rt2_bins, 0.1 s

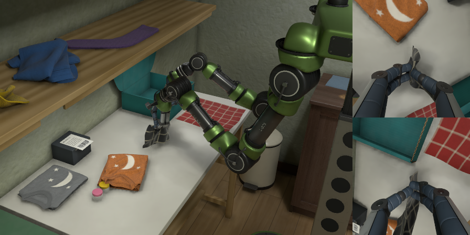R 670 -96 137, 20 6 -98, -86 -46 -21, 0, tips 0 -5 143, 12 5 145, -12 6 145. L 621 112 138, 21 2 -98, 87 -46 18, 0, tips 0 7 142, 12 -7 144, -12 -9 145. Base. Camera -133 1438 1040, 39 -78 -49, -89 -46 3

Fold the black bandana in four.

0 124 127 122 128 125 128 255 128 128 128 128 128 128 128 128 128 124 127 123 127 125 126 255 128 128 128 128 128 128 128 128 128 128 128 128
